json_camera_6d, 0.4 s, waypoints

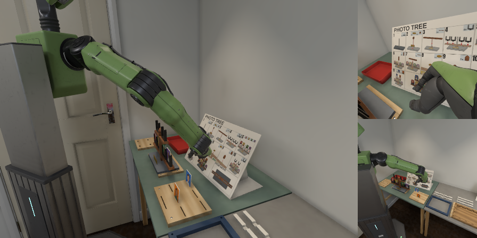R 71 173 913, -43 56 71, 80 -14 59, 12, tips 15 28 125, 15 66 126, 7 44 74, -10 40 66. Base. Camera 558, -3 -96 -28
{"arm": {"position": [0.071, 0.173, 0.913], "rotation": [-0.425, -0.818, 0.387, 0.797, -0.135, 0.589], "gripper": 0.012, "thumb": [0.015, 0.028, 0.125], "index": [0.015, 0.066, 0.126], "middle": [0.007, 0.044, 0.074], "ring": [-0.010, 0.040, 0.066]}, "base": [0.000, 0.000, 0.000]}

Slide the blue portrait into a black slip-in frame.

{"arm": {"position": [0.063, 0.195, 0.876], "rotation": [-0.259, -0.896, 0.361, 0.844, -0.029, 0.536], "gripper": 0.012, "thumb": [0.015, 0.028, 0.124], "index": [0.015, 0.065, 0.126], "middle": [0.007, 0.044, 0.074], "ring": [-0.010, 0.040, 0.066]}, "base": [0.000, 0.000, 0.000]}
